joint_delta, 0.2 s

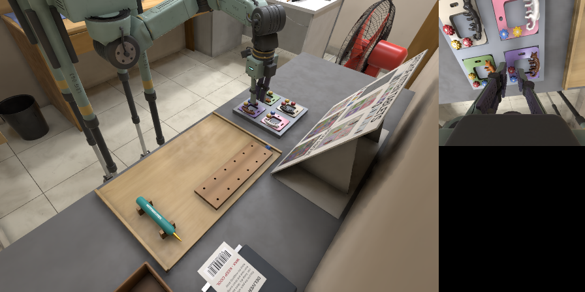R joints -91 106 82 108 -106 -93 -12, 608 272 53, 0 4 -100, -12 -99 -4, 20. Torso joints 570. Base. Camera 996 -302 520, -48 50 -72, 70 72 3

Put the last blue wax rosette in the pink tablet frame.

R528499490482497485556504
